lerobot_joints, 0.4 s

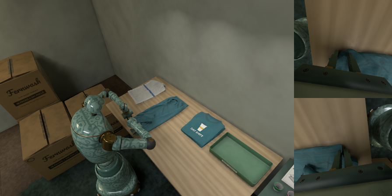R joints 77 30 -92 125 89 -113 44, 391 -85 15, 22 -1 -97, -97 4 -22, 8. L joints 81 39 -92 124 96 -105 27, 405 131 26, 12 0 -99, 99 -4 12, 30. Torso joints 266. Base. Camera 34 -1112 1428, 33 67 -67, 82 -55 -14
{"right_j1.pos": 76.7, "right_j2.pos": 30.3, "right_j3.pos": -92.0, "right_j4.pos": 125.5, "right_j5.pos": 89.0, "right_j6.pos": -112.5, "right_j7.pos": 44.0, "right_grip.pos": 8, "left_j1.pos": 81.4, "left_j2.pos": 39.1, "left_j3.pos": -91.8, "left_j4.pos": 124.3, "left_j5.pos": 95.7, "left_j6.pos": -104.5, "left_j7.pos": 26.9, "left_grip.pos": 27, "t1.pos": 265.7, "forward.pos": 0.0, "left.pos": 0.0, "turn_left.pos": 0.0}

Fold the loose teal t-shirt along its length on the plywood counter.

{"right_j1.pos": 76.4, "right_j2.pos": 30.3, "right_j3.pos": -92.1, "right_j4.pos": 125.2, "right_j5.pos": 88.9, "right_j6.pos": -112.3, "right_j7.pos": 43.8, "right_grip.pos": 6, "left_j1.pos": 79.9, "left_j2.pos": 38.7, "left_j3.pos": -92.2, "left_j4.pos": 123.1, "left_j5.pos": 93.4, "left_j6.pos": -103.6, "left_j7.pos": 26.0, "left_grip.pos": 27, "t1.pos": 265.5, "forward.pos": 0.2, "left.pos": 0.0, "turn_left.pos": 0.0}
